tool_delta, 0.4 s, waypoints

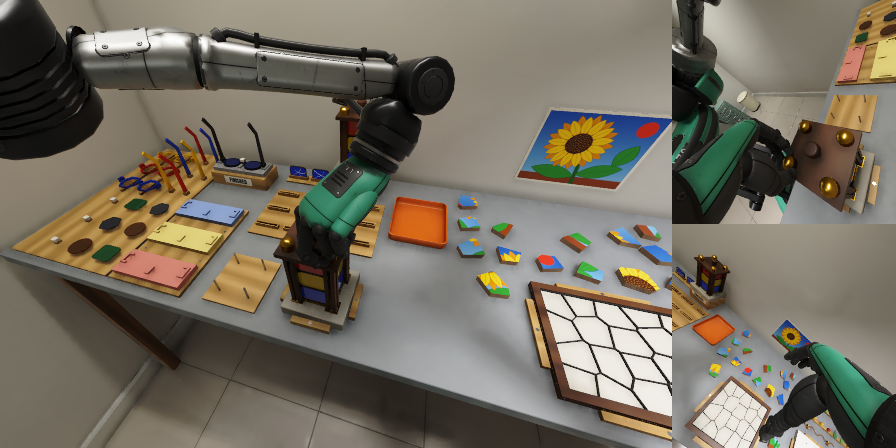R 410 43 188, 0 100 1, 16 -1 99, 96, tips 15 -12 123, 21 106 124, 4 106 125, -13 107 122, -28 104 102. L -16 280 249, 0 100 0, 83 0 56, 16, tips 16 -30 124, 25 -61 126, 6 -61 125, -10 -43 56, -22 -42 51. Base. Head 9 33. Camera 461, -2 68 73, 100 3 0

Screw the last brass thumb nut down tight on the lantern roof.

R500499500 L499501488500500431507t500503500i500494500m500495500r500500503l500502504 B500500500
